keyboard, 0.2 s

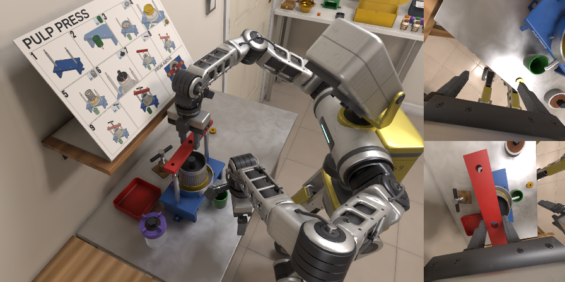R -70 638 632, -2 100 1, 89 2 -45, 34. L 71 772 472, 0 100 0, -6 0 100, 107. Base. Camera 894, -1 71 71, 100 1 0

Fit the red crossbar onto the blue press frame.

R> f2 s1 x9
